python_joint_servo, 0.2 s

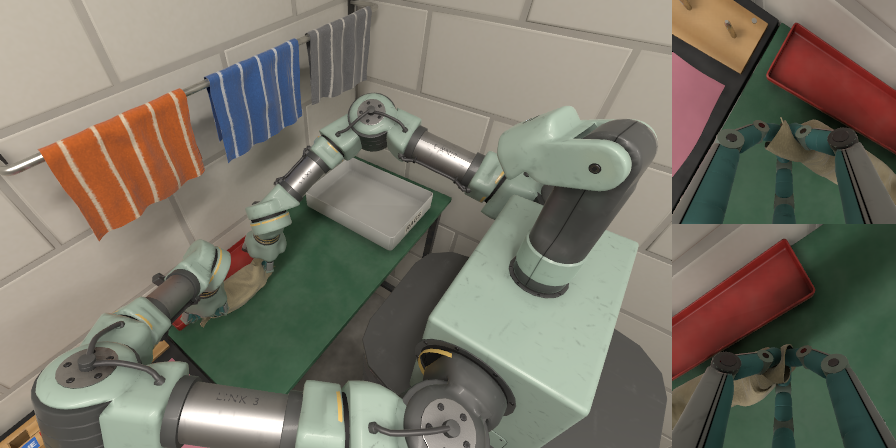R joints 105 -1 -121 85 -117 75 38, 574 36 904, 37 -7 -93, -82 -50 -28, 3, tips 0 -10 143, 6 3 142, -10 5 143. L joints 104 39 -120 105 -129 74 23, 572 227 902, 36 7 -93, 82 -50 28, 5, tips 0 11 144, 8 -5 142, -9 -5 143. Torso joints 348. Base. Camera 49 362 1625, 45 -53 -72, -78 -62 -3
right.servo_j([1.824, -0.015, -2.104, 1.484, -2.034, 1.305, 0.672])
right.gripper.move(0.003)
right.move_thumb(0.000, -0.010, 0.143)
right.move_index(0.006, 0.003, 0.142)
right.move_middle(-0.010, 0.005, 0.143)
left.servo_j([1.816, 0.673, -2.092, 1.837, -2.245, 1.292, 0.403])
left.gripper.move(0.005)
left.move_thumb(0.000, 0.011, 0.144)
left.move_index(0.008, -0.005, 0.142)
left.move_middle(-0.009, -0.005, 0.143)
torso.move(0.348)
base.move(0.000, 0.000, 0.000)

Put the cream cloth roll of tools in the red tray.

right.servo_j([1.821, -0.016, -2.118, 1.462, -2.074, 1.283, 0.688])
right.gripper.move(0.025)
right.move_thumb(0.000, 0.013, 0.127)
right.move_index(-0.021, -0.012, 0.117)
right.move_middle(0.021, -0.013, 0.116)
left.servo_j([1.802, 0.659, -2.084, 1.805, -2.288, 1.269, 0.424])
left.gripper.move(0.023)
left.move_thumb(0.000, -0.012, 0.128)
left.move_index(-0.021, 0.012, 0.117)
left.move_middle(0.020, 0.012, 0.117)
